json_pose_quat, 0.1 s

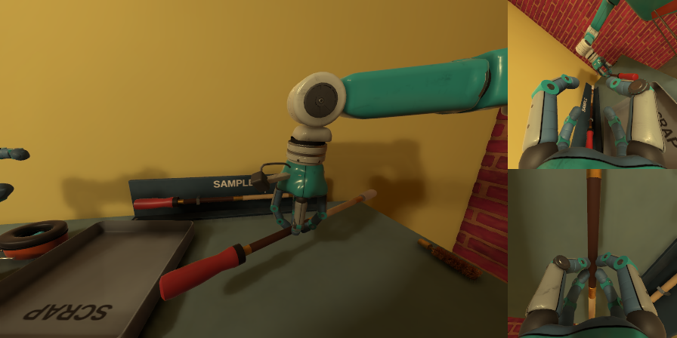R 434 -132 916, 9 2 -100, 93 -35 8, 13, tips 0 -12 121, 14 0 122, 0 14 122, -14 0 122. L 410 274 1053, 0 -100 4, -100 -1 -10, 55, tips 0 34 123, 34 0 123, 0 -34 123, -34 0 123. Base. Camera 169 -14 1094, 96 -14 -24, -15 -99 0
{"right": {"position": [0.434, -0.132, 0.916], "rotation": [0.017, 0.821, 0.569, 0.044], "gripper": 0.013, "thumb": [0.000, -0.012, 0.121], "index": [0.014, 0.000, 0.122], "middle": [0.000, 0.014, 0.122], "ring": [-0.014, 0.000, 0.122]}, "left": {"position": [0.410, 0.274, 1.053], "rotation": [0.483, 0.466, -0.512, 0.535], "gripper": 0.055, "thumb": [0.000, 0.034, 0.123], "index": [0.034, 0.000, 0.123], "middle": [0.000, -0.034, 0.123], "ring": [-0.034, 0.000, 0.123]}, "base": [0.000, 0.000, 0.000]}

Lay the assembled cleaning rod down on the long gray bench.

{"right": {"position": [0.437, -0.139, 0.886], "rotation": [0.007, 0.806, 0.591, 0.028], "gripper": 0.000, "thumb": [0.000, 0.015, 0.099], "index": [-0.025, 0.000, 0.082], "middle": [0.000, -0.025, 0.081], "ring": [0.024, 0.000, 0.084]}, "left": {"rotation": [0.483, 0.466, -0.513, 0.535], "thumb": [0.000, 0.033, 0.123], "ring": [-0.035, 0.000, 0.123]}}
